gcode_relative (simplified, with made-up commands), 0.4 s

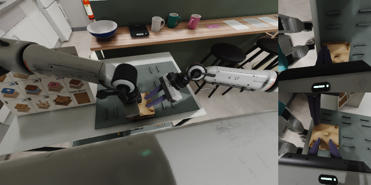R 355 -102 75, 0 66 -75, 100 0 0, 38. L 303 -6 81, 0 0 -100, 100 8 0, 2. Base. Head -10 57. Camera 137 -12 526, 53 -10 -84, -18 -98 0

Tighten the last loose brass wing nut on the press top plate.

T1 G91 G1 X0.0 Y0.0 Z0.0 A0.0 B0.0 C0.0 S37.9
T2 G91 G1 X0.0 Y0.0 Z0.0 A0.0 B-0.1 C-0.5 S38.2
